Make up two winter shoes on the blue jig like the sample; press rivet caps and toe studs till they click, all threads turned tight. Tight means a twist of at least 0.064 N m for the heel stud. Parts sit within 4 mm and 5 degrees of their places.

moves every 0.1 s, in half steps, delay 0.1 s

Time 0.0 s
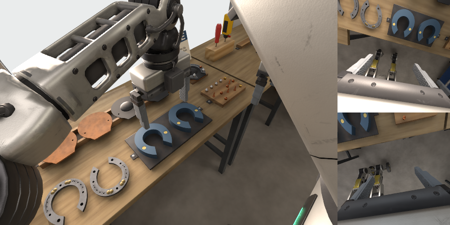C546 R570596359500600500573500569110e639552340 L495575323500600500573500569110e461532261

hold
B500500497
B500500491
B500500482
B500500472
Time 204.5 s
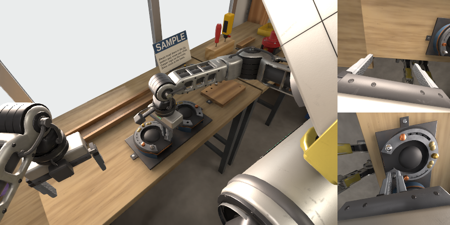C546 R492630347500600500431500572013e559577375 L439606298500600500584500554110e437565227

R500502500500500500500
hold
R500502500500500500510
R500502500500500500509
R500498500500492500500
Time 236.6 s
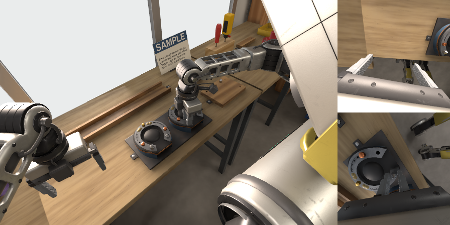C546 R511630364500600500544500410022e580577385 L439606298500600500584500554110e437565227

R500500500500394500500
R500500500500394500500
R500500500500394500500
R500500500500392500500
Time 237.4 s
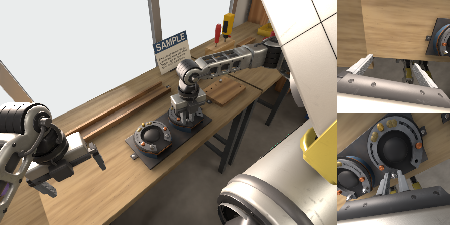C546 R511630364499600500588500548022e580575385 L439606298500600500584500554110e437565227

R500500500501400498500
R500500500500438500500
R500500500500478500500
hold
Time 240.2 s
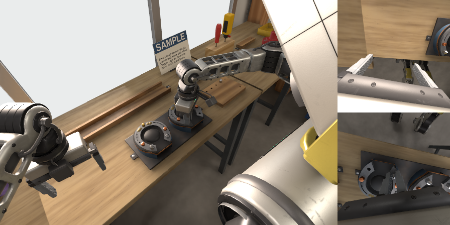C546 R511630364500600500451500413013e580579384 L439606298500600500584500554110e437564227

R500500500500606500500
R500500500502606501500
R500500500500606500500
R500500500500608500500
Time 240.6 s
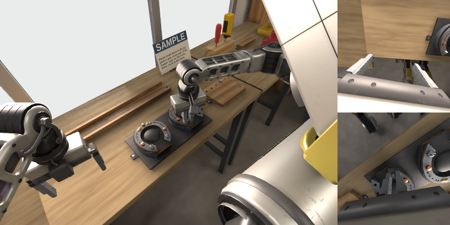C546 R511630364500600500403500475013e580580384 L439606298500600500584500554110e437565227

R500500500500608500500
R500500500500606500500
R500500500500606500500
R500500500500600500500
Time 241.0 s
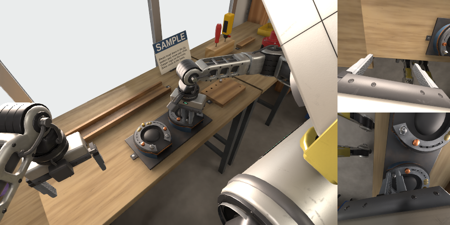C546 R511630364500600500415500552013e580582384 L439606298500600500584500554110e437564227

R500500500500562500500
R500500500500522500500
hold
hold
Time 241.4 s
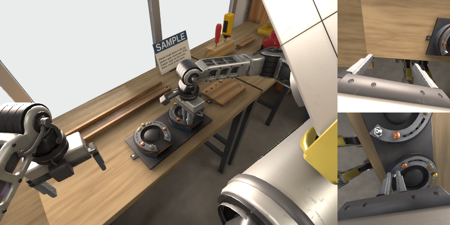C546 R511631364500600500441500580013e580584383 L439606298500600500584500554110e437564227

R500500500500500500510
R500500500500500500509
hold
hold
R500500500500492500500
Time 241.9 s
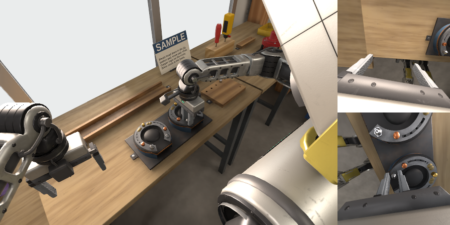C546 R511631364500600500441500580022e580584383 L439606298500600500584500554110e437564227

R500500500500456500500
R500500500500416500500
R500500500500396500500
R500498500500394500500
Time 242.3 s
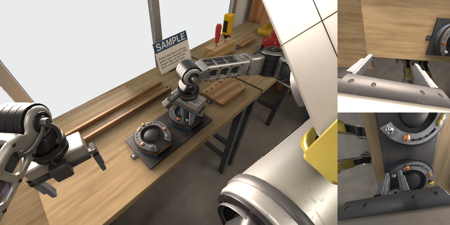C546 R511631364500600500418500557022e580583384 L439606298500600500584500554110e437564227

R500500500500394500500
R500500500500394500500
R502500501500394500500
R502500501500394500500
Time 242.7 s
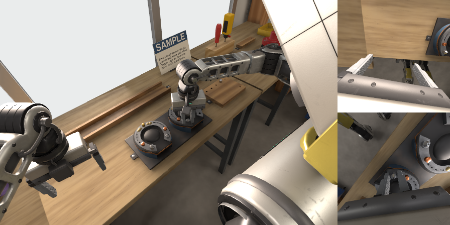C546 R511630364500600500402500480022e580581384 L439606298500600500584500554110e437564227

R500500500500392500500
R498500499500392500500
R500500500500394500500
R500500500500394500500
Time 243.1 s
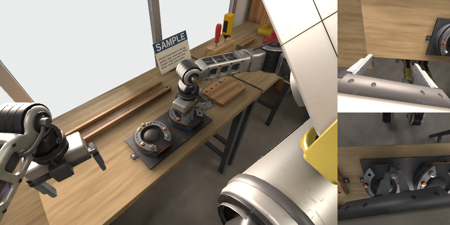C546 R511630364500600500447500415022e580579384 L439606298500600500584500554110e437564227

R500500500500394500500
R500500500500394500500
R500500500500394500500
R500500500500394500500
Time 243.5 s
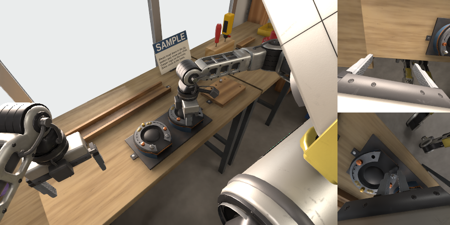C546 R511631364500600500524500403022e580577385 L439606298500600500584500554110e437564227

R500500500500394500500
R500500500500392500500
R500500500500392500500
R500500500500394500500
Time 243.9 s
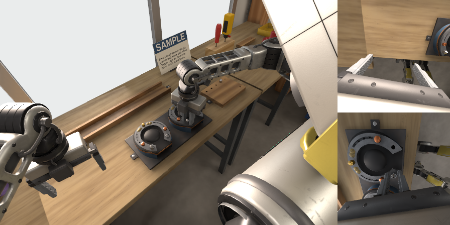C546 R511631364500600501587500450022e580576385 L439606298500600500584500554110e437564227

R500500500500394500500
R500500500501394498500
R500500500501394498500
R500500500500394500500
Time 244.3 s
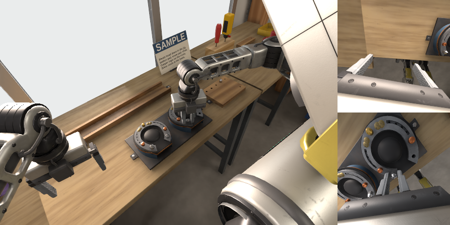C546 R511631364500600500596500528022e580575385 L439606298500600500584500554110e437564227

R500500500500394500500
R500500500500400500500
R500500500500438500500
R500500500500478500500
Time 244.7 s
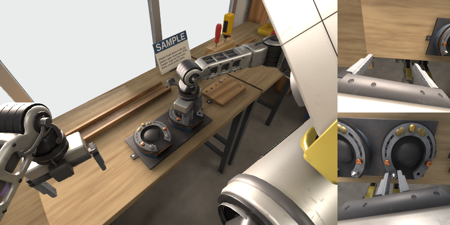C546 R511631364500600500548500587022e580574385 L439606298500600500584500554110e437564227

hold
hold
R500500500500502500478
hold
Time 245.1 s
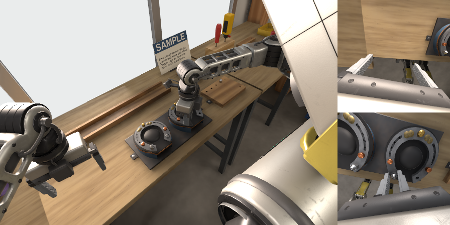C546 R511631364500600500540500592022e580574385 L439606298500600500584500554110e437564227

hold
hold
R500500500500506500500
R500500500500544500500
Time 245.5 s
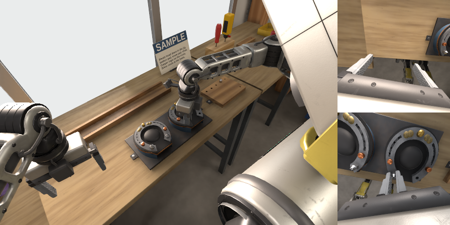C546 R511630364499600500540500592013e580574385 L439606298500600500584500554110e437564227

R500500500500584500500
R500500500500602500500
R500500500500606500500
R500500500500608500500
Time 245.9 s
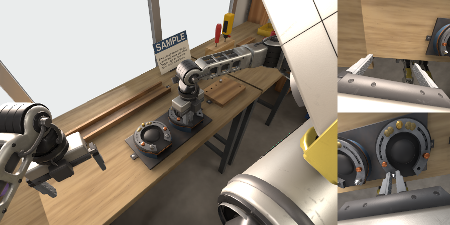C546 R511631364500600500580500559013e580574385 L439606298500600500584500554110e437564227

R500500500500608500500e500500500
R500500500500606500500
R500500500500606500500
R500500500499606502500
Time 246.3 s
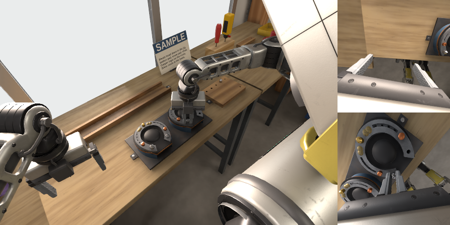C546 R511631364500600500598500483013e580575385 L439606298500600500584500554110e437564227

R500500500499606502500
R500500500500608500500
R500500500500608500500
R500500500500606500500
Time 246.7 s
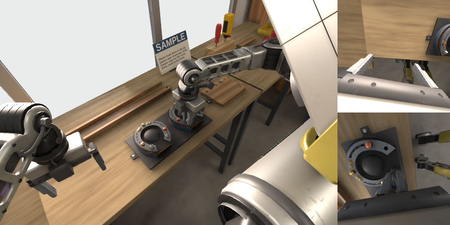C546 R511631364500600500556500417013e580577385 L439606298500600500584500554110e437564227

R500500500500606500500
R500500500500606500500
R500500500500606500500
R500500500500606500500
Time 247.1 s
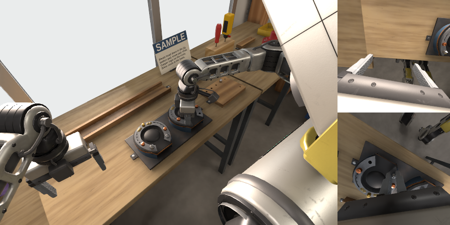C546 R511631364500600500479500402013e580578384 L439606298500600500584500554110e437564227

R500500500500608500500
R500500500500608500500
R500500500500606500500e500502500
R500500500502606501500
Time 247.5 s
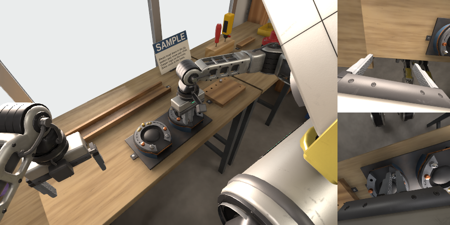C546 R511631364500600500415500448013e580581384 L439606298500600500584500554110e437564227

R500500500502606501500
R500500500500606500500
R500500500500606500500
R500500500500608500500
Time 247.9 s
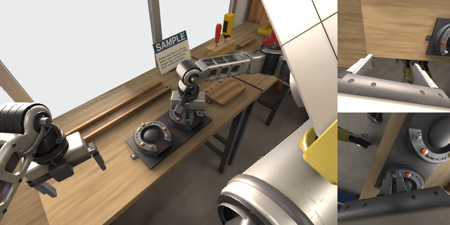C546 R511631364500600500403500525013e580582384 L439606298500600500584500554110e437565227

R500500500500600500500
R500500500500562500500
R500500500500522500500
hold
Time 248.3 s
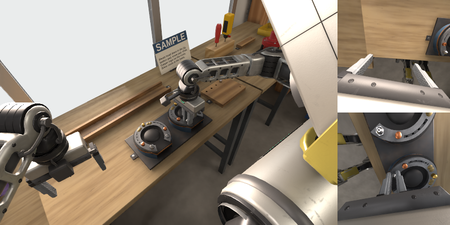C546 R511631364500600500440500580013e580584383 L439606298500600500584500554110e437565227

hold
R500500500500500500510
R500500500500500500509
hold
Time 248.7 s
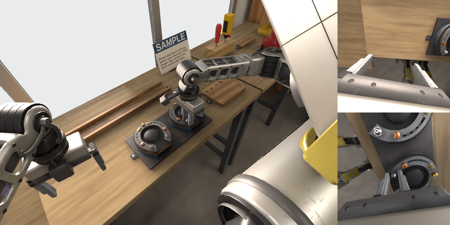C546 R511631364500600500441500581023e580584383 L439606298500600500584500554110e437565227

hold
R500500500500492500500
R500500500500458500500
R500500500500420500500
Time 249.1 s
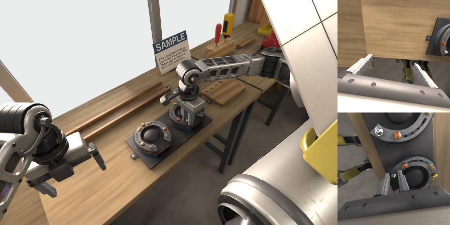C546 R511631364500600500436500577022e580584383 L439606298500600500584500554110e437565227

R500500500500402500500
R500498500500400500500
R500500500500400500500
R500500500500400500500
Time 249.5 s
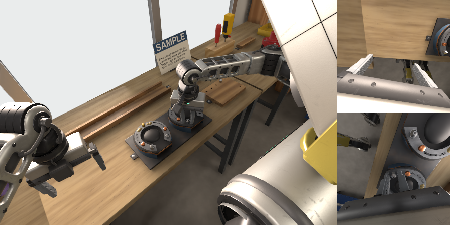C546 R511631364500600500401500515022e580582384 L439606298500600500584500554110e437565227

R500500500500400500500
R500500500500398500500
R500500500500398500500
R500500500500400500500
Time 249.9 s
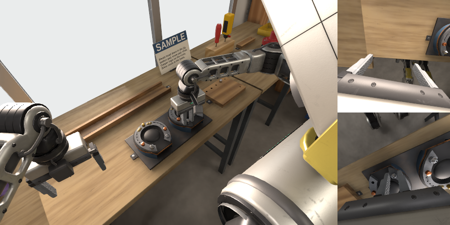C546 R511631364500600500418500442022e580580384 L439606298500600500584500554110e437565227

R500500500500400500500
R500500500500400500500
R500500500500400500500
R500500500500398500500
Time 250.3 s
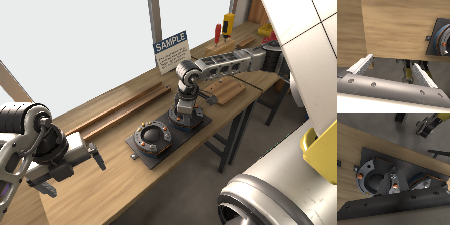C546 R511631364500600500480500402022e580578384 L439606298500600500584500554110e437565227

R500500500500398500500
R500500500500400500500
R500500500500400500500
R500500500500400500500
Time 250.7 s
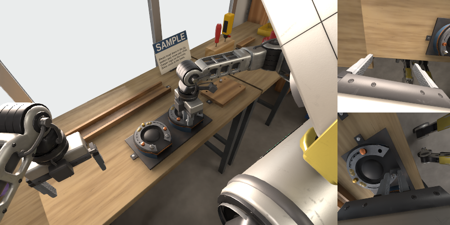C546 R511631364500600501553501415022e580577385 L439606298500600500584500554110e437565227

R500500500500400500500
R500500500500400500500
R500500500500398500500
R500500500500406500500
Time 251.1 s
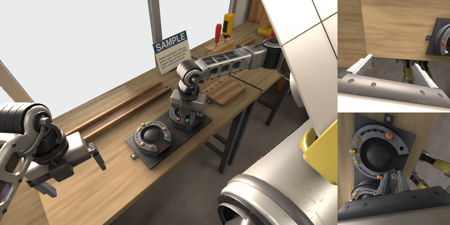C546 R511631364499600500597501476022e580576385 L439606298500600500584500554110e437565227

R500500500501442498500
R499500502501480498500
hold
hold
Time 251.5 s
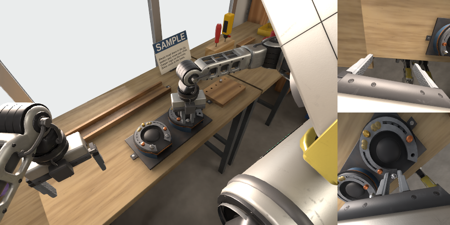C546 R511631364500600500599500511022e580575385 L439606298500600500584500554110e437565227

R501500498500500500478
hold
R500500500
hold
R500500500500508500500
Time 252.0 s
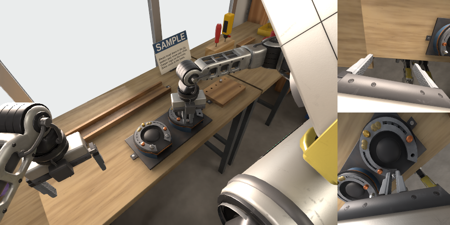C546 R511631364500600500599500511013e580575385 L439606298500600500584500554110e437565227

R500500500500544500500
R500500500500580500500
R500500500500598500500
R500500500499602502500
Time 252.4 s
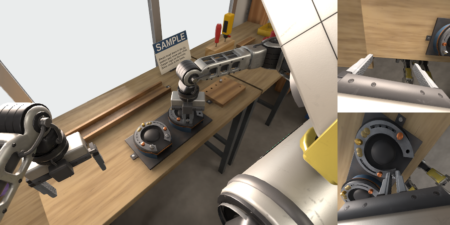C546 R511631364500600500598500480013e580576385 L439606298500600500584500554110e437565227

R500500500499602502500
R500500500500602500500e500498500
R500500500500602500500
R500500500500602500500
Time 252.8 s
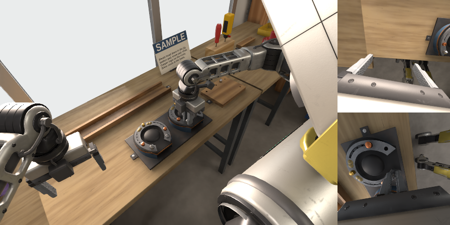C546 R511631364500600500556500417013e580577385 L439606298500600500584500554110e437565227

R500500500500602500500
R500500500500602500500
R500500500500602500500
R500500500500602500500
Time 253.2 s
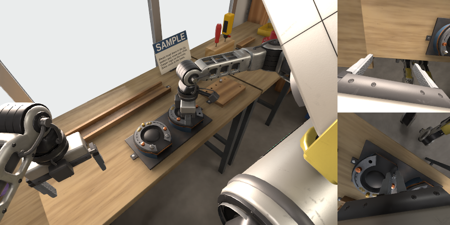C546 R511631364500600500483500402013e580578384 L439606298500600500584500554110e437564227

R500500500500602500500
R500500500500602500500
R500500500500602500500
R499500502500602500500
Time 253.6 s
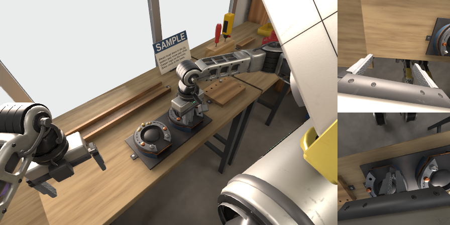C546 R511631364500600500419500442013e580580384 L439606298500600500584500554110e437564227

R500500500500602500500
R500500500500596500500
R500504500500574500500
R500508500500548500500
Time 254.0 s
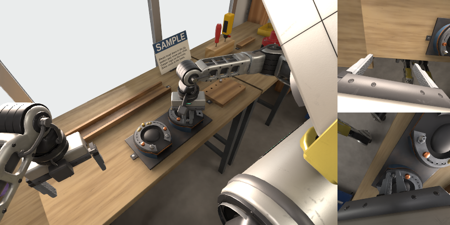C546 R511631364500600500401500513013e580582384 L439606298500600500584500554110e437564227

R502510501500524500500
hold
hold
R502504501
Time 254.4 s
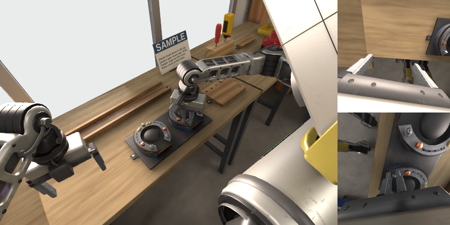C546 R511631364499600500406499534013e580582384 L439606298500600500584500554110e437564227

R502500501501502498510
R502500501501502498509
R500500500500500500500
hold
R500496500
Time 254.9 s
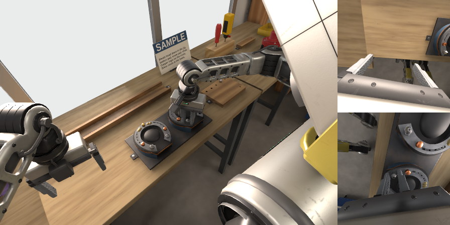C546 R511631364500600500406500535022e580582384 L439606298500600500584500554110e437565227

R502480501500498500500
R504462507500490500500
R518460530500462500500
R535468556500432500500
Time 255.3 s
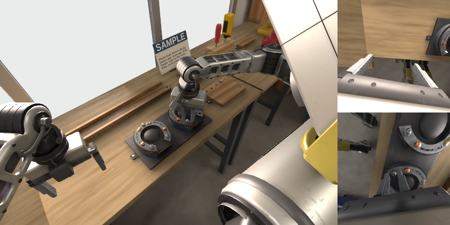C546 R512627365500600500405500532022e580580384 L439606298500600500584500554110e437564227

R547484572500412500500
R551494580500402500500
R553498582500398500500
R553500582500396500500
